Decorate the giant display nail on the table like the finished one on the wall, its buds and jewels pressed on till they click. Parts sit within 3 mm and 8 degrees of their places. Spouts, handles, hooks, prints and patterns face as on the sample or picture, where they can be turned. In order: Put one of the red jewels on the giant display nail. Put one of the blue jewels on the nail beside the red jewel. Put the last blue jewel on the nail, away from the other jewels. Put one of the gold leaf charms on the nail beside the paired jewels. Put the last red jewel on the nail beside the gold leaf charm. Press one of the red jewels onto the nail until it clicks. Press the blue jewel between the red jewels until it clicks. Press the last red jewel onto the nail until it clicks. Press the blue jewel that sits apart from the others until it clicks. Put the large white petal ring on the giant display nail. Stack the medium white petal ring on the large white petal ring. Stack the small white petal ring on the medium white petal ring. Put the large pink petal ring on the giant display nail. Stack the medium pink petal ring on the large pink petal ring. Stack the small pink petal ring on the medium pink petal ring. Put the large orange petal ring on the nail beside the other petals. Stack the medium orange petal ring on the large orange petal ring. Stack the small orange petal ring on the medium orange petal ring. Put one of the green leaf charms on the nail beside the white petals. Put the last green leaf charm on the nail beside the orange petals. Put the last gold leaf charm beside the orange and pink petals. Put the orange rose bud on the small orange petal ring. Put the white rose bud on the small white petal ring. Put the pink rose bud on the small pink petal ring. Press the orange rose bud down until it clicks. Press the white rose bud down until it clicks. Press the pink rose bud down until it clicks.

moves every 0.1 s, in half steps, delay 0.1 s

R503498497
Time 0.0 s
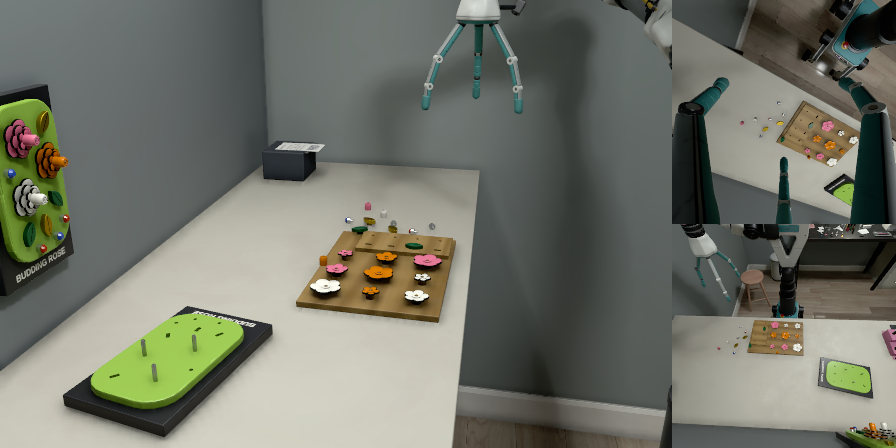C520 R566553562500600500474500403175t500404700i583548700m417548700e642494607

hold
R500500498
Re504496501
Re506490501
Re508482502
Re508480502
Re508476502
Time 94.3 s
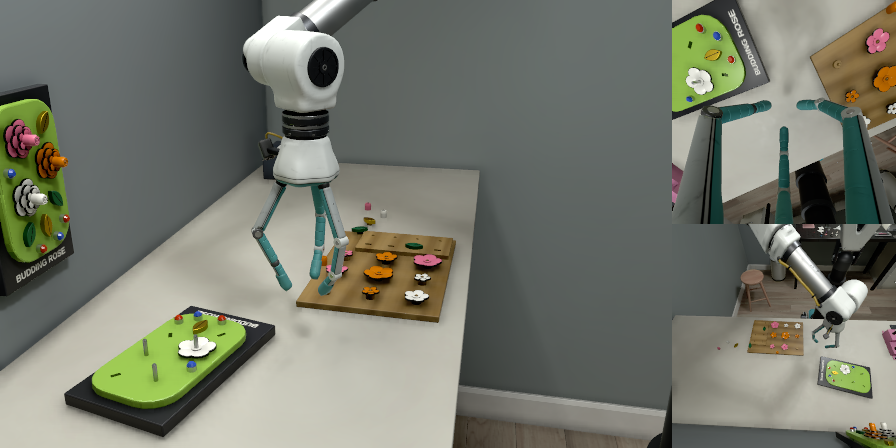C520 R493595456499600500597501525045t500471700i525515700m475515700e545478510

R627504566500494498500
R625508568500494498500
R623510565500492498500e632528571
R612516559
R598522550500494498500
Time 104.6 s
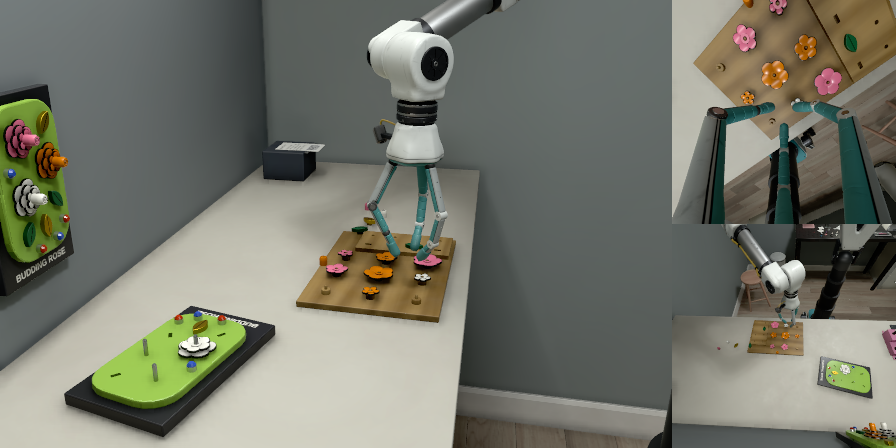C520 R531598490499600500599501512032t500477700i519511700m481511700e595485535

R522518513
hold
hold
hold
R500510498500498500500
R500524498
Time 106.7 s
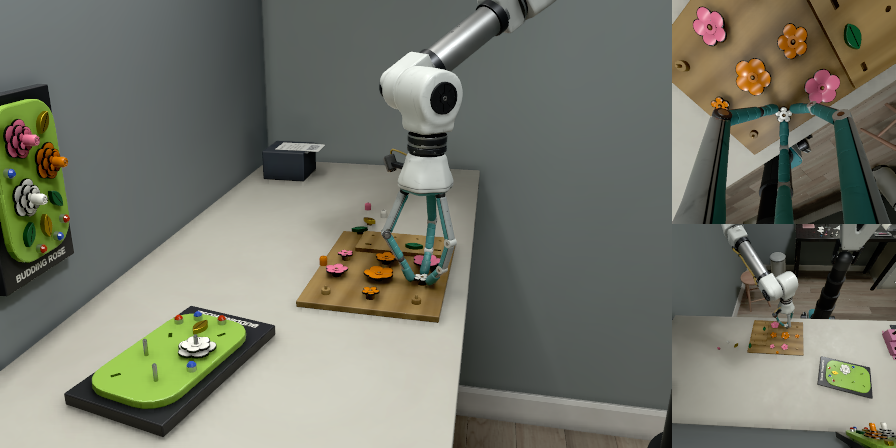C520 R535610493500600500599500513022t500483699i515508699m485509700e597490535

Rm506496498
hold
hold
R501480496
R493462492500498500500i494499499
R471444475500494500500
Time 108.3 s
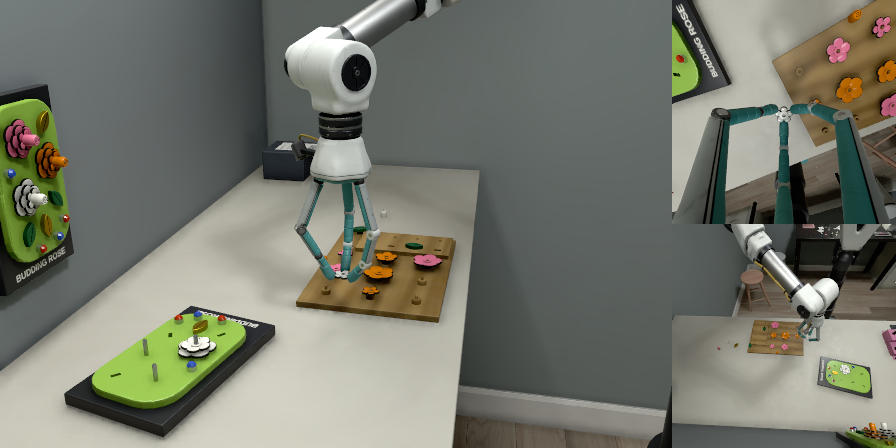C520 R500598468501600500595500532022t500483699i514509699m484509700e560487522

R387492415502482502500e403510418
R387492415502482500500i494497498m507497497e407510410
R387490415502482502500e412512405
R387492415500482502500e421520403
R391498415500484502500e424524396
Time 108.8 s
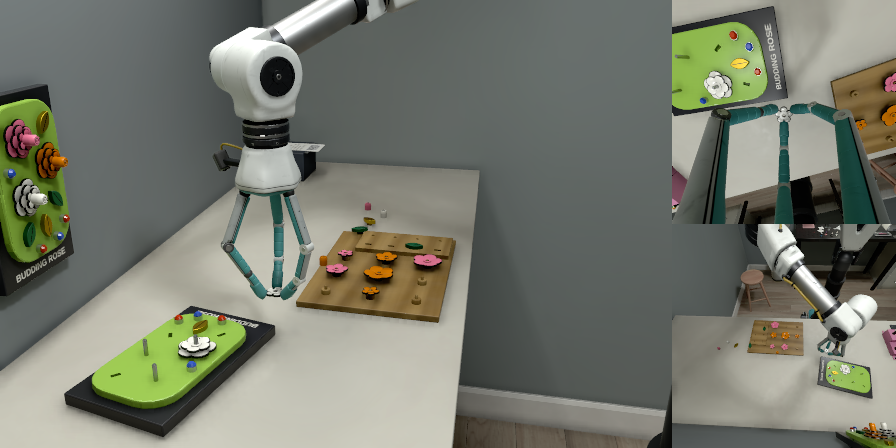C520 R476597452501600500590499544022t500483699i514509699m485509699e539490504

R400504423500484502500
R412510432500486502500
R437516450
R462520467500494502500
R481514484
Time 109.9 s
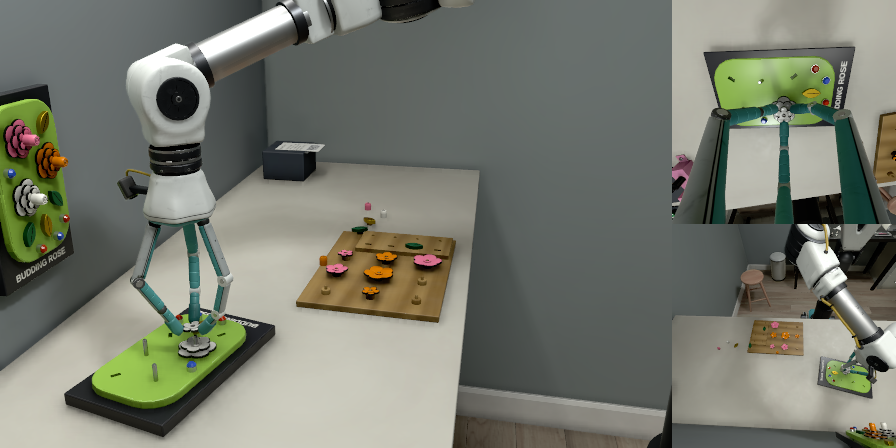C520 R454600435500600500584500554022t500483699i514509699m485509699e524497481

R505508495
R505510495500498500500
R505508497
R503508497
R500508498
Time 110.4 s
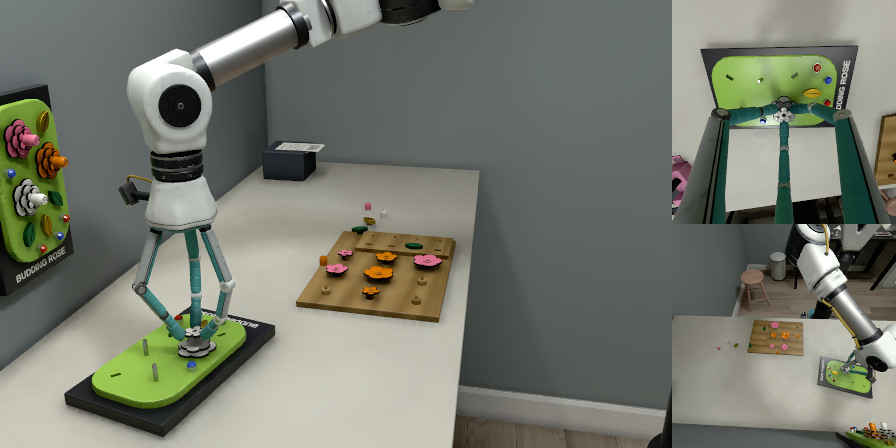C520 R454602435500600500583500555022t500483699i515509699m485509699e524498481

R500510498t500502500i495499499m505497499
R502508498t500501500i498500500m502499500
R502504498t500499500i501500500m499500500
Rt500499500i501500500m499501500
Rt500498500i502501500m499501500
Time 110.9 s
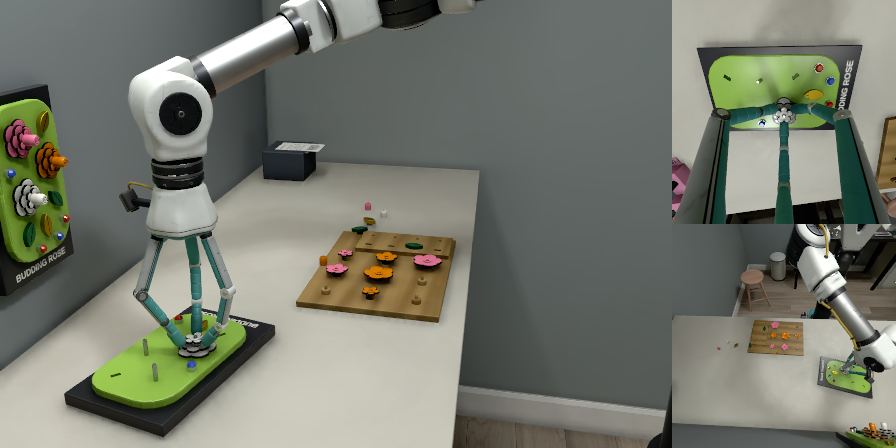C520 R454604435500600500583500555024t500482700i515509700m483510700e524499480

Rt500497500i502501500m498501500
hold
Ri502501500
hold
hold
R502480498
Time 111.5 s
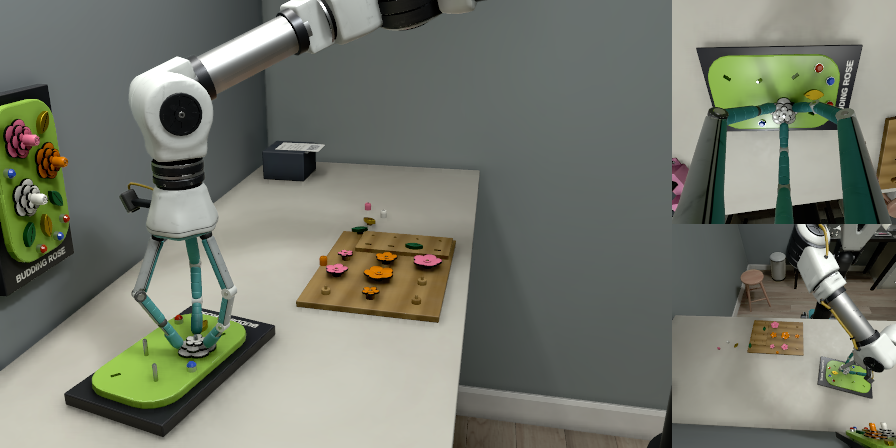C520 R454604435500600500583500555030t500479700i519511700m481511700e524499480

R508462502
R528444522500496500500
R556440545500490500500t500497500i502501500m498501500
R581450571500486500500t500492500i507504500m493504500
R598466585500482500500t500487500i511506500m489506500
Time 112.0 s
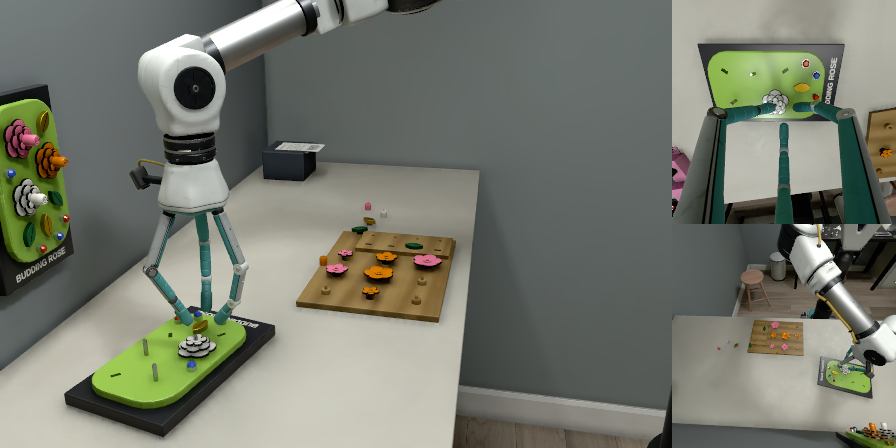C520 R459596439500600500582500558033t500477700i520512700m480511700e527494486

R607484592500480498500
R611494593500480498500t500495500
R611500593500480498500
R609502593500480498500
R609502593500480498500e604488588
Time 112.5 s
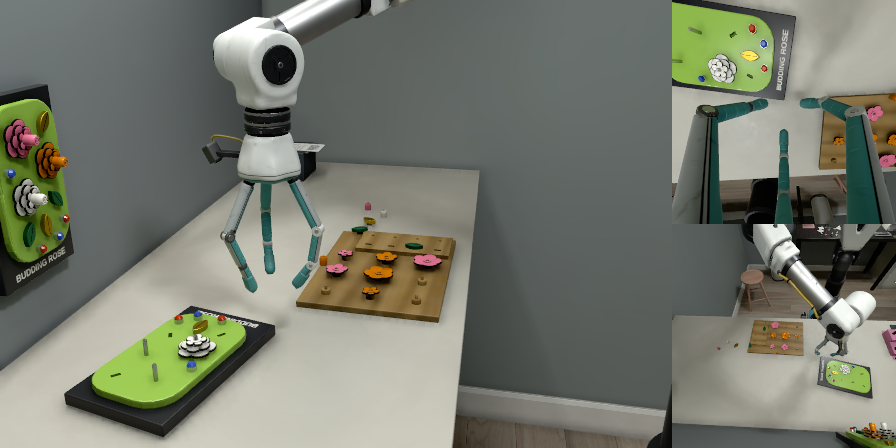C520 R481594458499600500573500568056t500465700i530517700m470517700e543488509

R609502593500480498500e608488580
R611502593500480498500e615488576
R609502593500480498500e618494568
R611502593500480498500e627494564
R609502593500480498500e633500557
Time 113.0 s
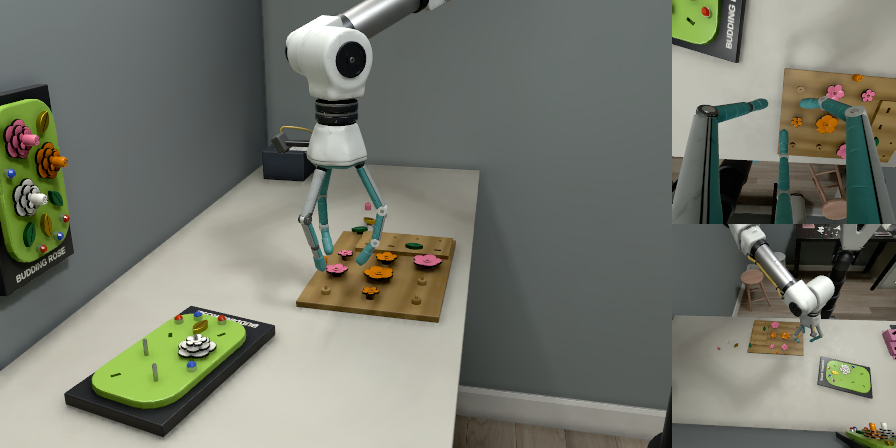C520 R505595480500600500562500579056t500465700i530517700m470517700e571486528

R609502593500482498500e637496550
R609502593500482500500
R609506593500482500500
R607510592500480498500
R598514585500482498500
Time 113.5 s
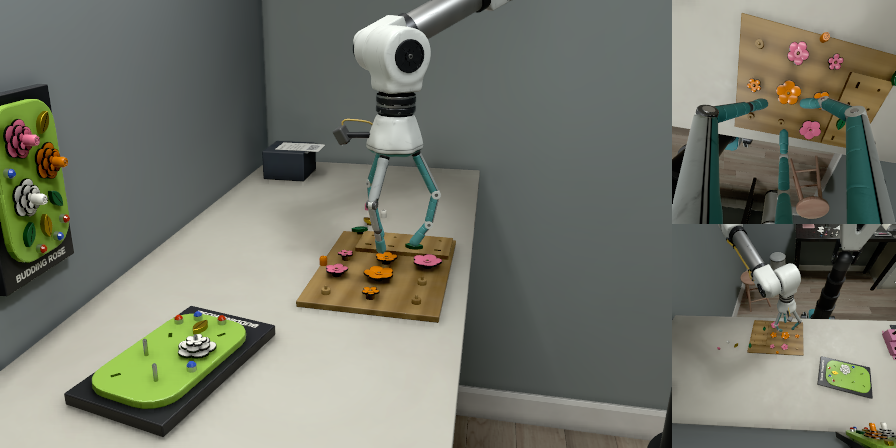C520 R527596499499600500551501586056t500465700i530517700m470517700e600486536

R587518572500484498500
R562522552
R542524534502492500500
R521518515
hold
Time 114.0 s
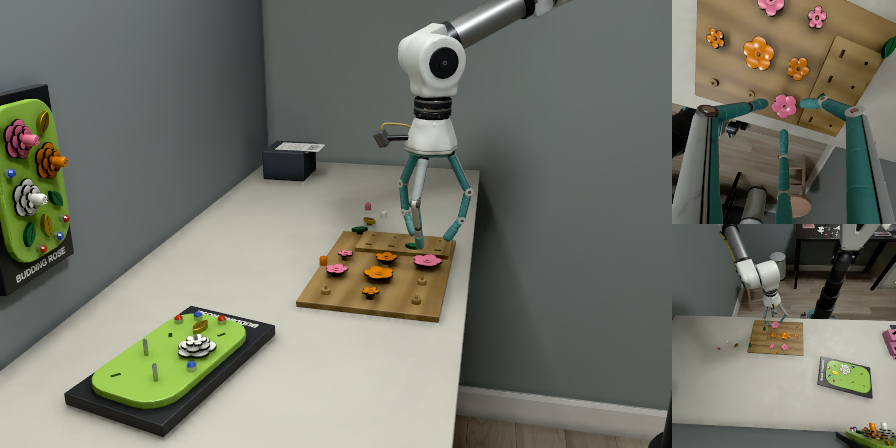C520 R540601510500600500543500590056t500465700i530517700m470517700e615488536

hold
R500498498
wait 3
R501510496
R501524496
R500534498
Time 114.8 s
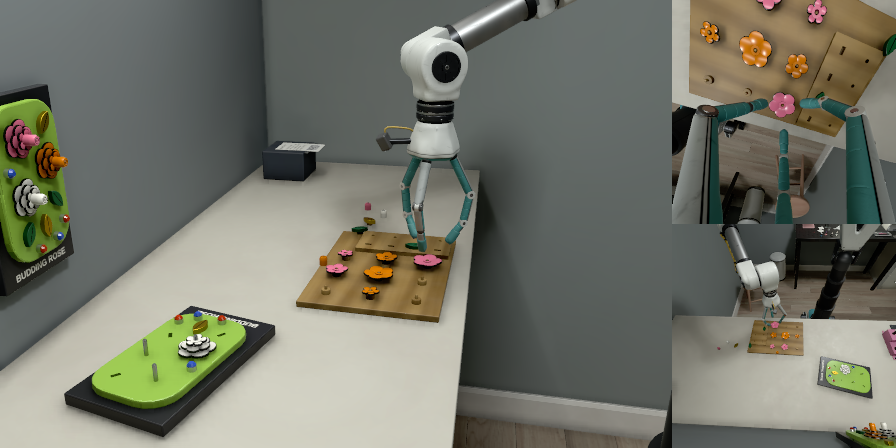C520 R540602510500600500543500590056t500465700i530517700m470517700e615488536

R500538498
R500534498
R503528497
R503518497
hold
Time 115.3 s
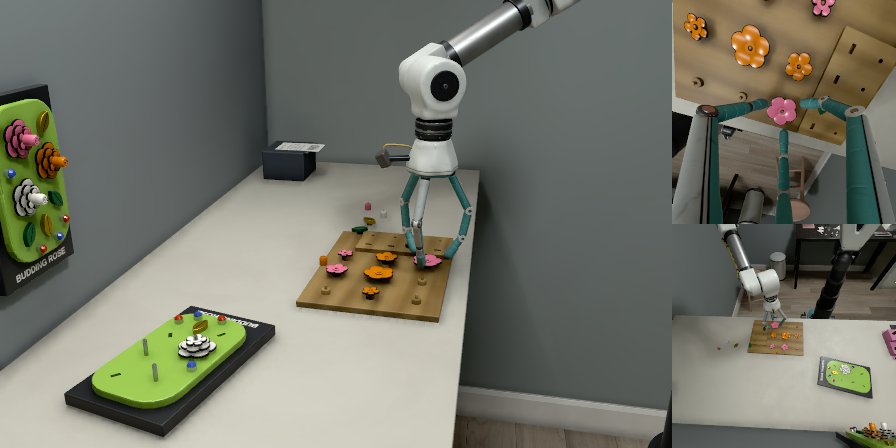C520 R540609510500600500543500590056t500465700i530517700m470517700e611490536

hold
Rt500503500i497498500m503498500
Rt500509500i492495500m508496500
Rt500503499i496498499m503498499
Rt500505499i493496498m506496498
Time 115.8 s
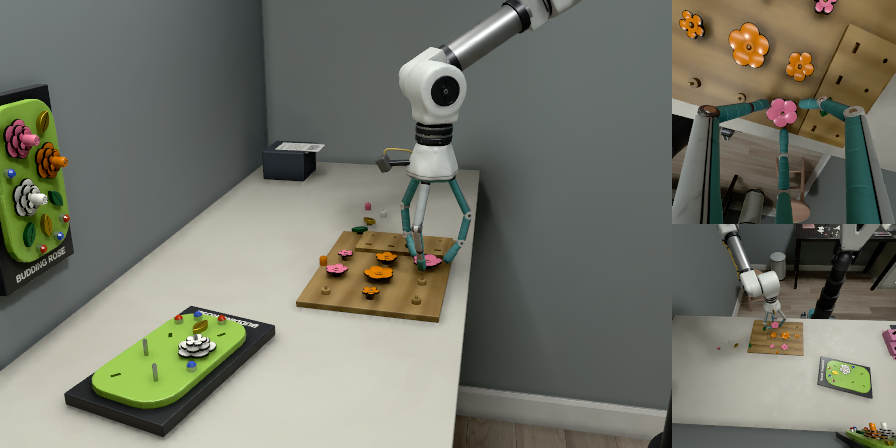C520 R540610510500600500543500590049t500469700i527515700m473515700e611490536

Ri496498499m504498499
Rt500506499i494496499m506497499
hold
hold
R499478496500502500500
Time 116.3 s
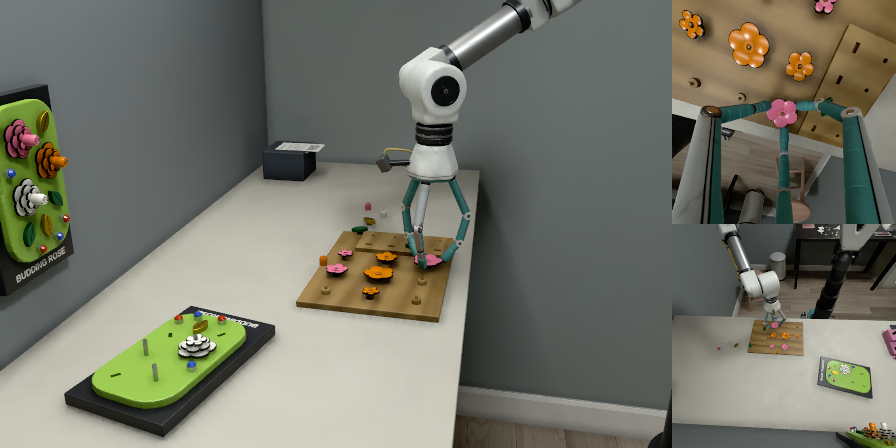C520 R540610510500600500543500590043t500472699i524514699m476514699e611490536

R492460490
R468442467500510500500e480486500
R444440439500516500500e443484498
R418450415500524500500e401484493
R404464402500528498500
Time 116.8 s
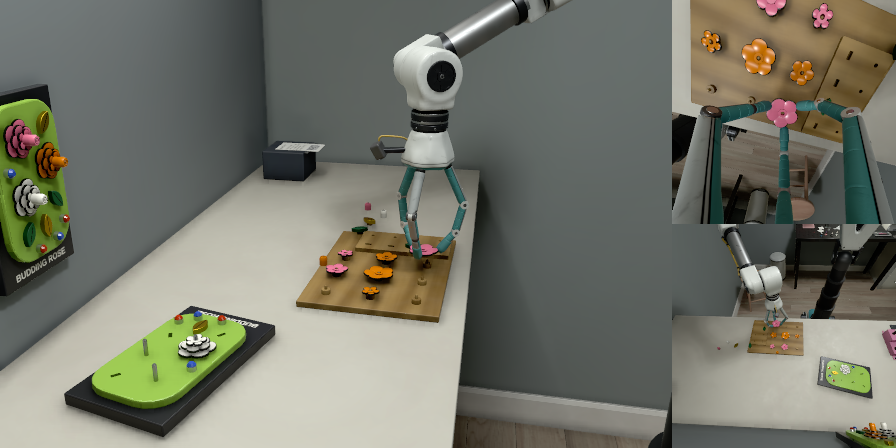C520 R535602505500600500548500588043t500472699i524514699m476514699e604487536

R398478394500530500500
R396486392500530500500
R396492392500530500500
R396492392500530502500e367502451
R396492392500530502500
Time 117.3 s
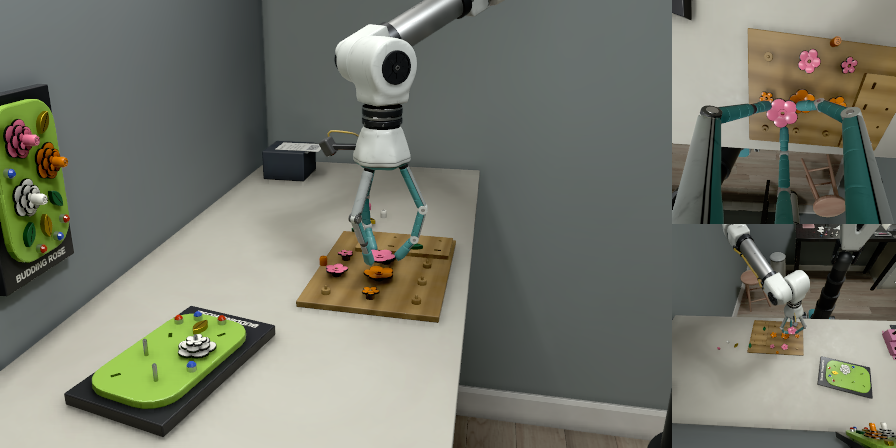C520 R514599485501600500565499576043t500472699i524514699m476514699e575487529

R394490391500530502500m504496499
R394492391500530502500
R396492392500530502500
R396492392500530502500
R398492392500530500500
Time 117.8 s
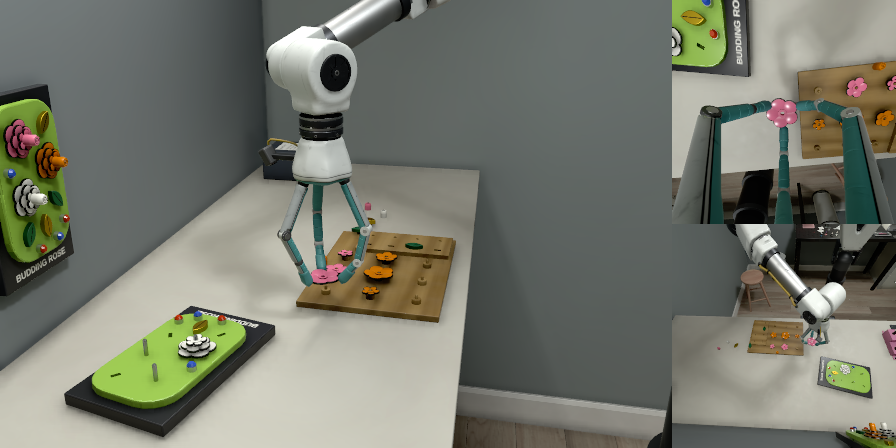C520 R491597463500600500580500560043t500472699i524514699m476514699e550489515

R396492392500530500500e401514401
R396492392500532502500
R396492392500532502500
R396494392500530502500
R396496394502530502500
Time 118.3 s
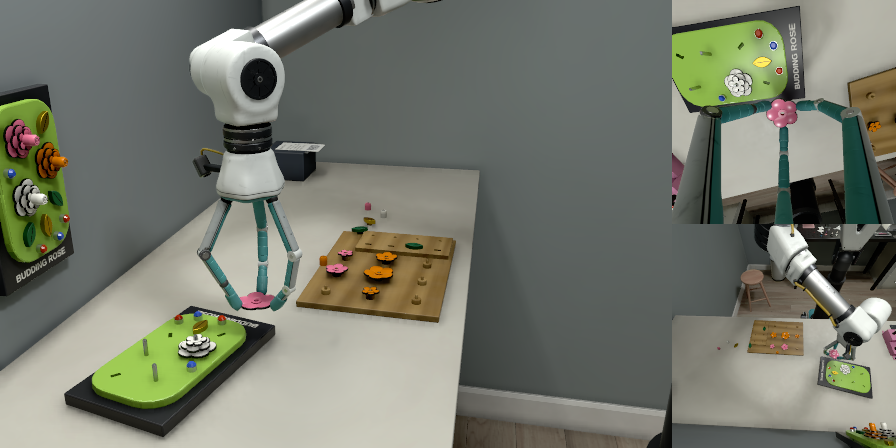C520 R470596442501600500591499541043t500472699i524514699m476514699e531492493

R398498394502530502500
R407504400502528502500
R418510413500524502500
R440518436500518502500
R460522459500512502500
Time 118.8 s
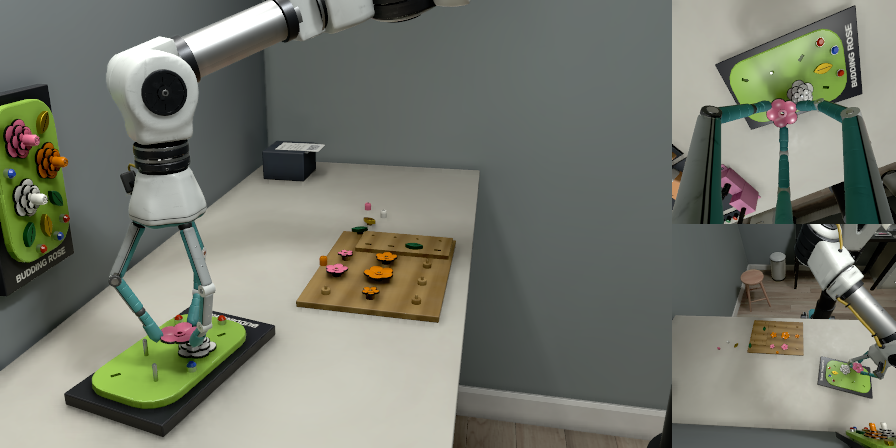C520 R451597424501600500597499524043t500472699i524514699m476514699e521497472

R480516477
hold
hold
R502498498502500502500
hold
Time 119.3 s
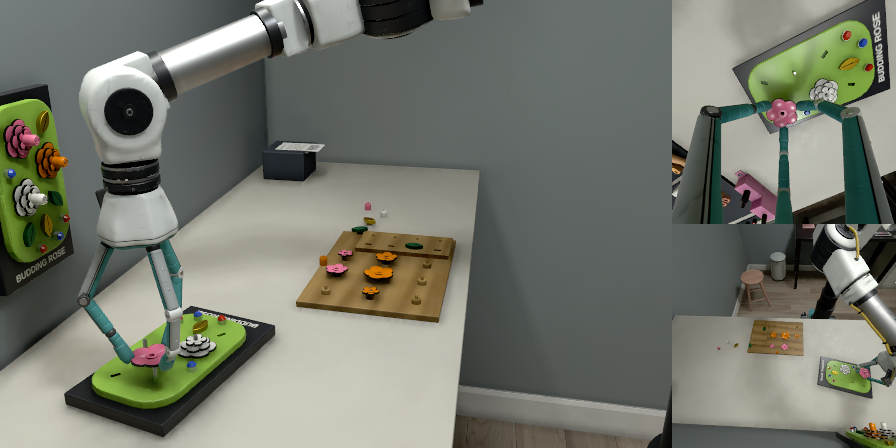C520 R446600419501600500598500519043t500472699i524514699m476514699e519500463

hold
hold
R502500498500500500500
R503502497
R505504495i496495498m505497499
R505506495
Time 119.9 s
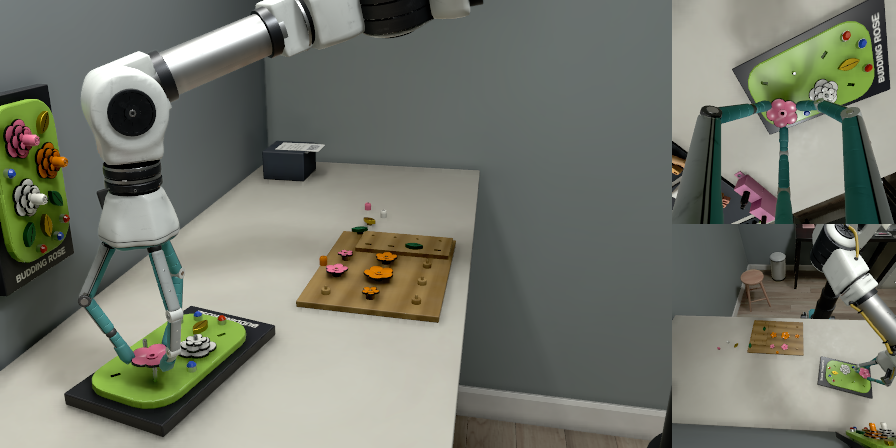C520 R446601419500600500598500519043t500472699i524514699m476514699e519500464

R503508495
R503510497
R500514498
R502520498
R502522498
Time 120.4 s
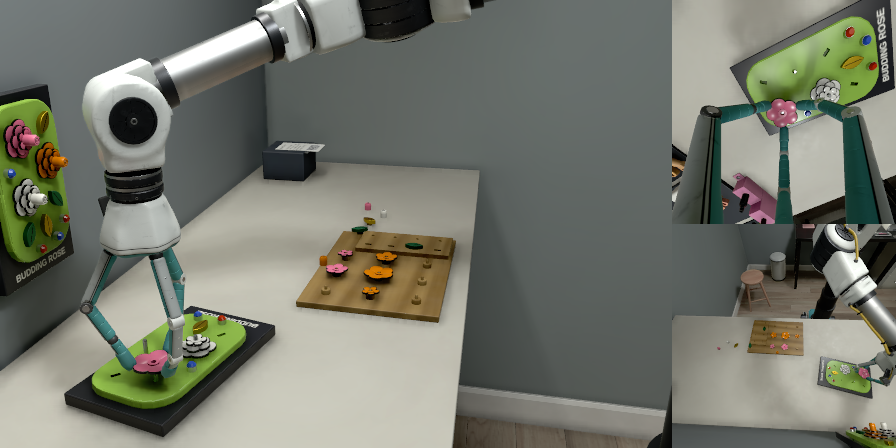C520 R446603418500600500598500519043t500472699i524513699m476514699e519502463

R502524498t500503499i496497499m503497499
Rt500501500i499499500m501499500
Rt500499500i501500500m499500500
Rt500499500i501501500m499501500
Rt500498500i502501500m498501500
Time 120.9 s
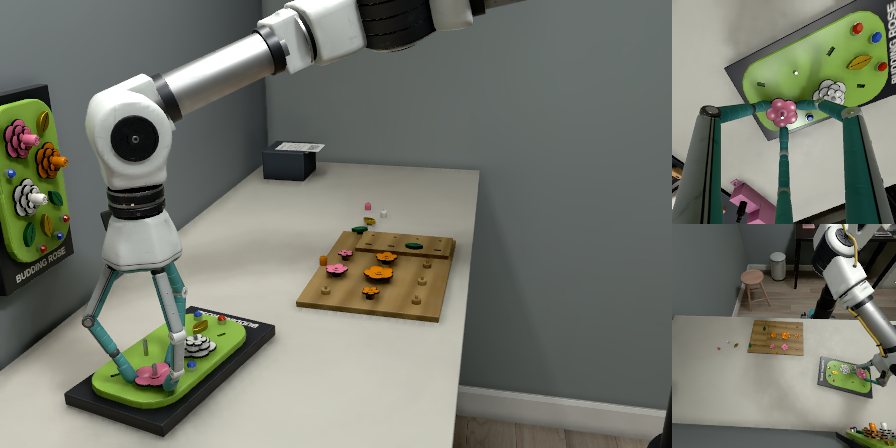C520 R446607418500600500598500519044t500471699i525514699m476514699e519504462

Rt500498500i502501500m498501500
Rt500498500i502501500m497502500
Rt500498500i502501500
Ri502501500m498501500
hold
Ri501501500
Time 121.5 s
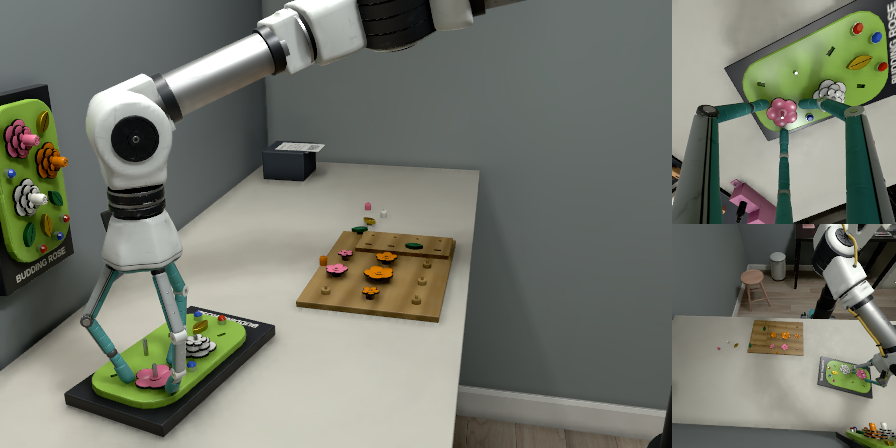C520 R446607418500600500598500519053t500467699i529516699m471517699e519504462

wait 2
R500480498
R504460501
R514436519
R532424544500502500500t500502500i498499500m502499500
R552434574500504500500t500504500i496498500m504498500
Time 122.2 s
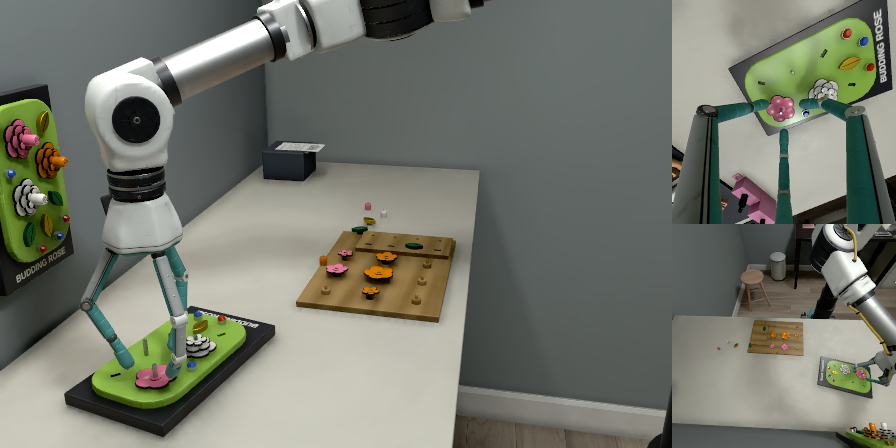C520 R447601420500600500598500519053t500467699i529516699m471517699e519501464

R567454598500506500500
R576478614500506498500t500504499i495497499m505497499
R579492619500506498500t500501500i499499500m501499500e564474622
R581498620500506498500t500503500i496498500m504498500
R581502620500506498500t500499501i501501501m499501501
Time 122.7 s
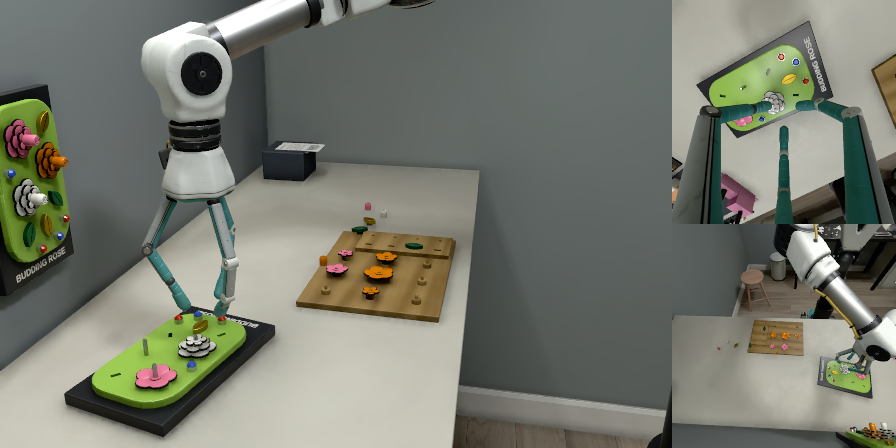C520 R461594441499600500599501515042t500472699i524514699m476514699e528492488

R581502620500506498500
R581504620500506498500
R581504620500506498500
R581502620500506498500m499500500
R581502620500506500500e597492580
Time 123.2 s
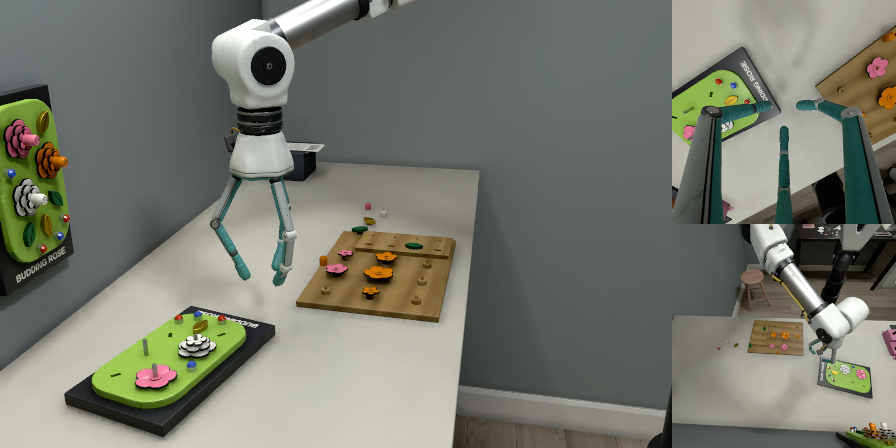C520 R479595468500600500599500510044t500471700i524514700m476514700e548489513

R580502622500506500500e603494575
R580506622500506500500e600492566
R579510617500506498500
R573516608500506498500
R564518593
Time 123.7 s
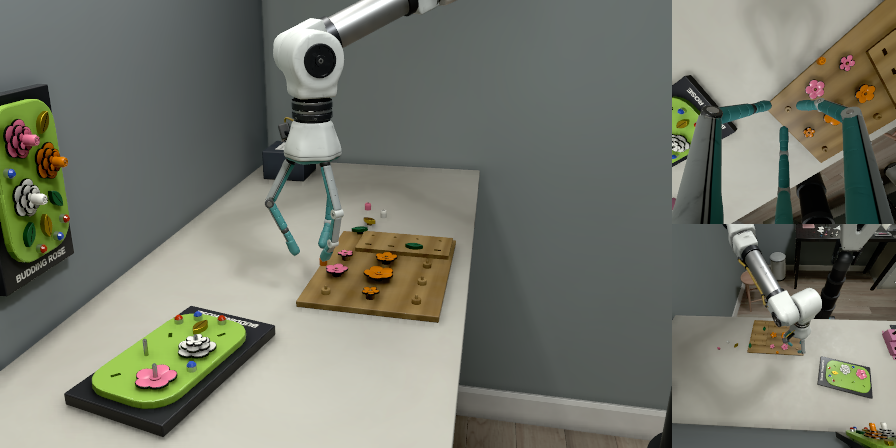C520 R495597493500600500600500506044t500471700i524514700m475514700e569488527

R547524567500504500500
R530524541
R514518519
hold
hold
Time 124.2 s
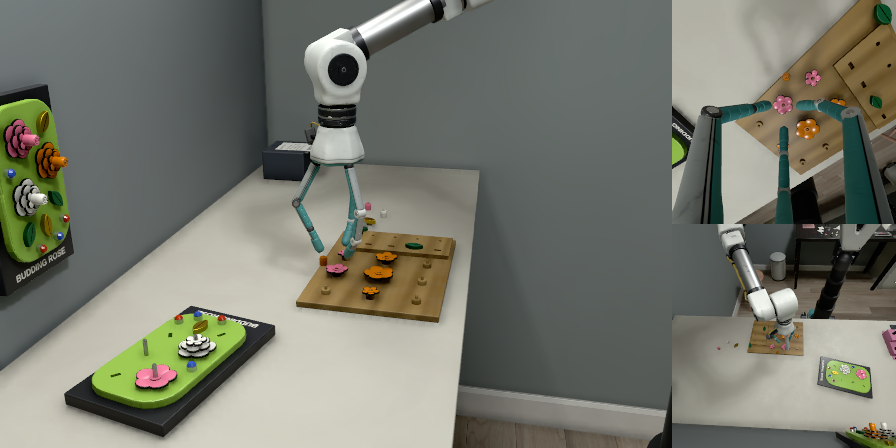C520 R501601502500600500600500504044t500471700i524514700m475514700e577489530

hold
R501510496
R501524496
R501534496
R500538498
R502534498
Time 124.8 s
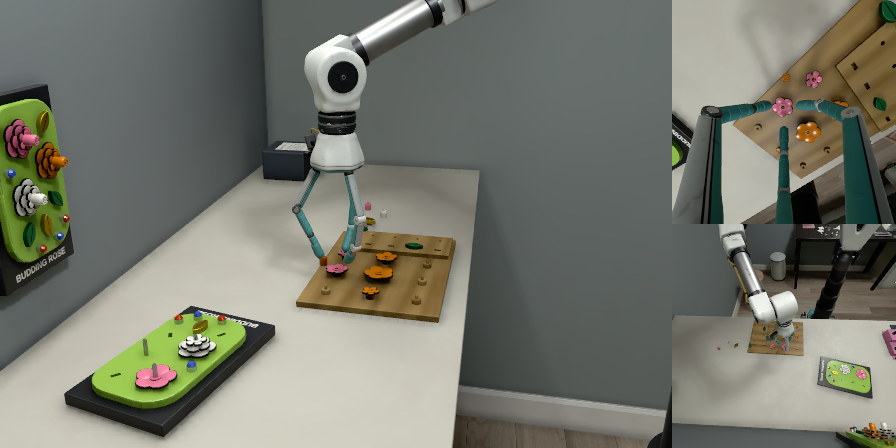C520 R501605502500600500600500504044t500471700i524514700m475514700e575492529

R502528498
R502518498
hold
hold
Rt500503500i498498500m503498500
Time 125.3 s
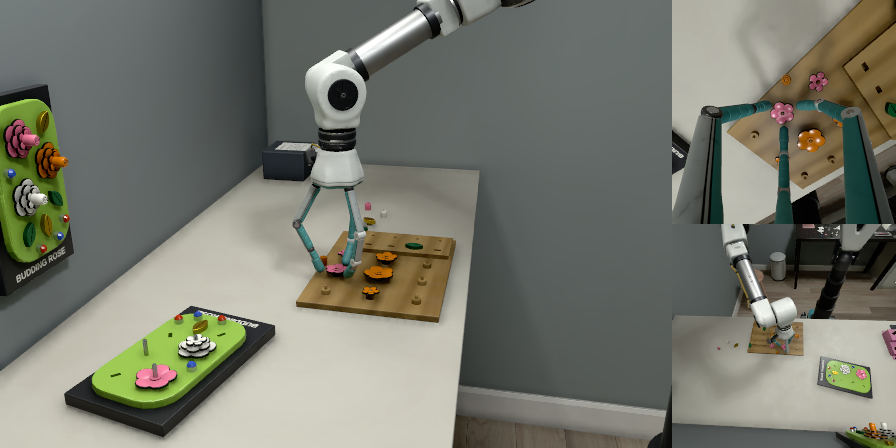C520 R501610502500600500600500504044t500471700i524514700m475514700e574493529

Rt500508500i493496500m508496500
Rt500502499i498499499m503499499
Rt500505499i494497498m506497498
Rt500504499i495497498m505496498
Rm505497499
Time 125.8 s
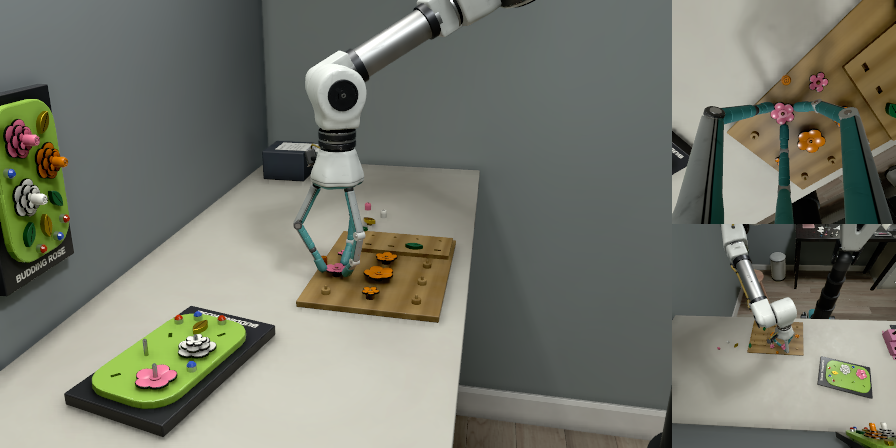C520 R501610502500600500600500504033t500477699i520512699m481512699e574493529

hold
hold
R501480496500502500500
R496462489
R479444465500506500500
R462440437500510500500e459476483
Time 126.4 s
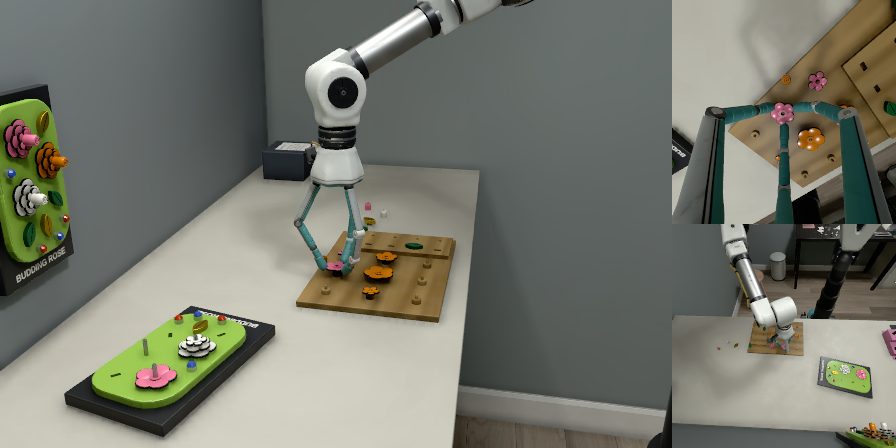C520 R501608502500600500600500504032t500477699i519511698m481512699e575493529

R444450408500514498500
R433462392502518498500
R427476382500518498500
R426482378500520500500
R426488378500520502500
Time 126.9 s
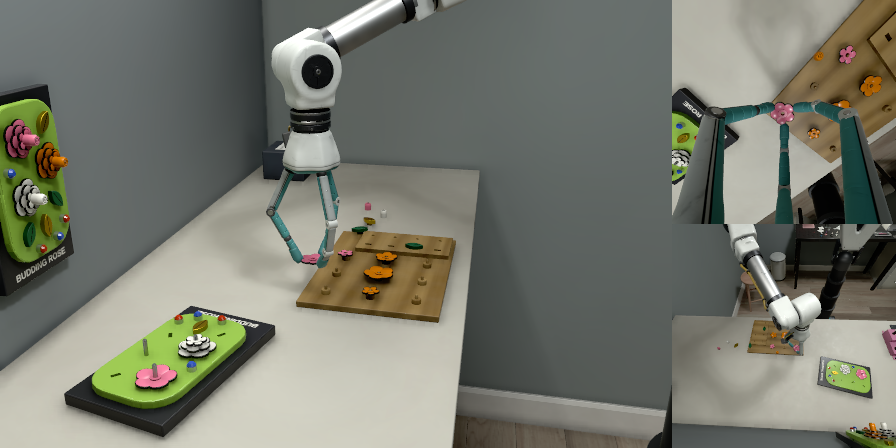C520 R490599486501600500600499494032t500477699i519511698m481512699e562489523

R426490378500520502500
R426490378500518502500
R426490378500518502500e410508413
R426490378500520502500
R426490380502520502500
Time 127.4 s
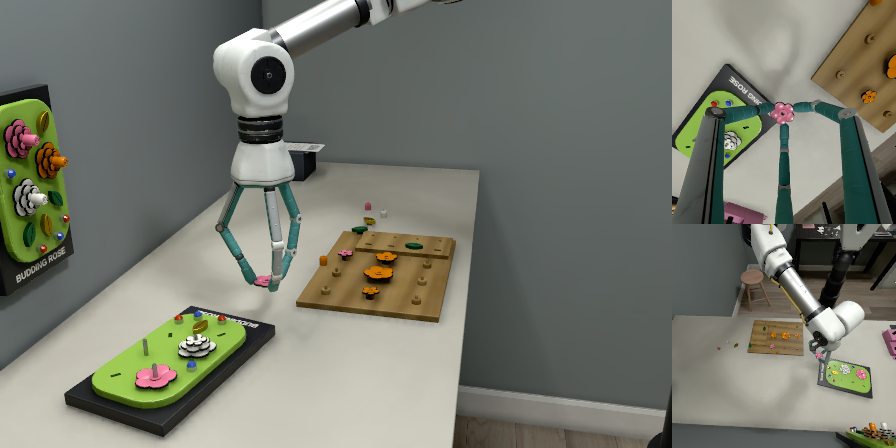C520 R473598459500600500598500479032t500477699i519511698m481512699e539491504

R426490380502520500500
R426492378500520500500t500504499i497497500m503496499
R426494378500518502500
R428498380500518502500
R434504390500518502500
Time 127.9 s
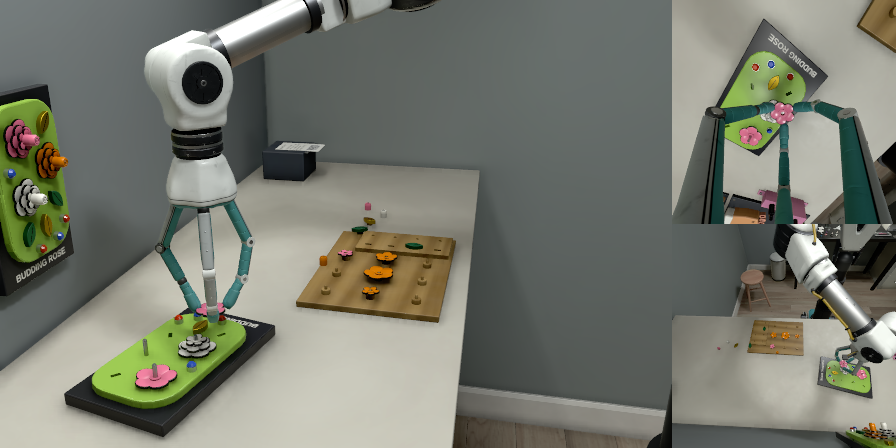C520 R457596435500600500594500466032t500477699i519511699m481511699e524495481

R442510406500516502500
R457516432
R475520456500506502500
R489516477
hold
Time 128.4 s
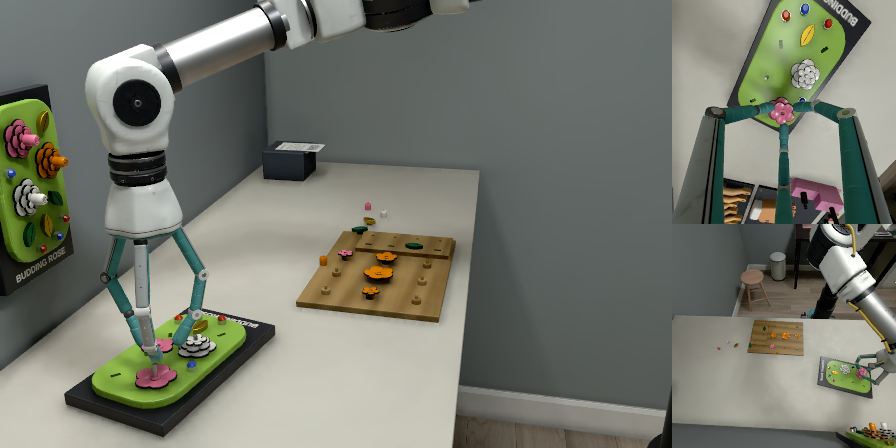C520 R447599420500600500591500458032t500477699i519511699m481511699e519499466

hold
hold
hold
R503502497i496497499m504498499
R501504494
R502508492
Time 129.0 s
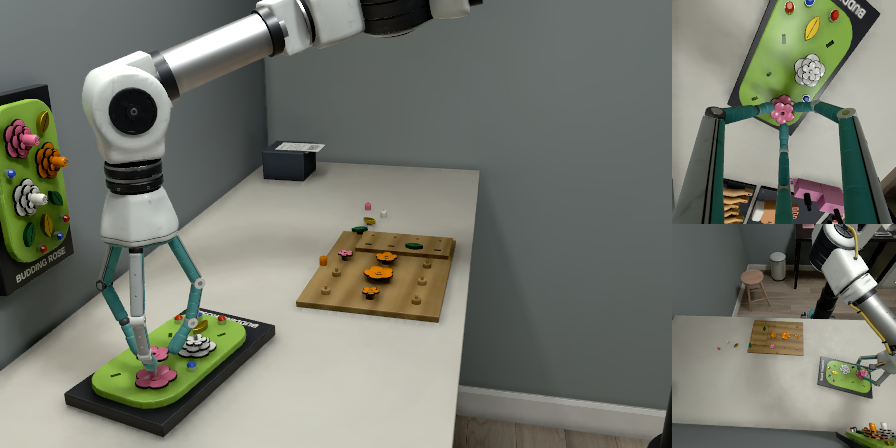C520 R446601419500600500591500458032t500477699i519511699m481511699e519500464

R502510492
R503510495
R503508497
R502508498
R500512498
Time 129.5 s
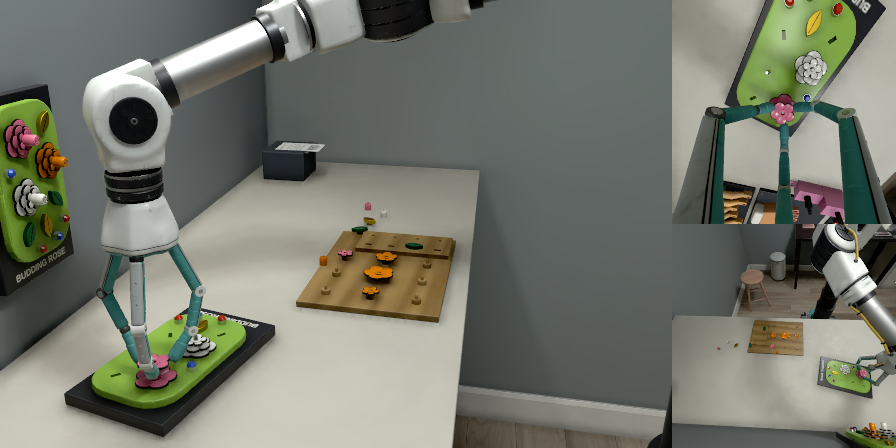C520 R446603418500600500591500458032t500477699i519511699m481512699e519502463

R500514498
R502512498t500503499i497498499m502498499
R502508498t500501500i499499500m501499500
Rt500499500i501500500m499500500
Rt500499500i501501500m499501500
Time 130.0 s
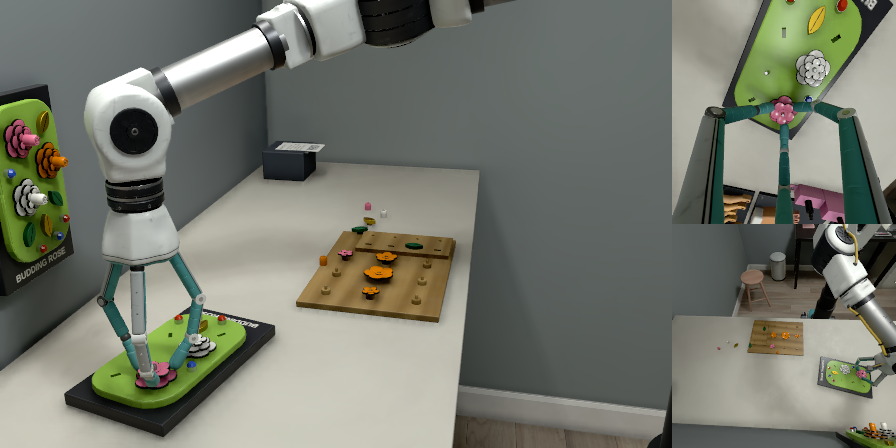C520 R446605418500600500591500458033t500477699i519511699m481512699e519503462

Rt500498500i502501500m498501500
Rt500497500i502501500m498501500
Rt500498500i503502500m498501500
Rm498501500
hold
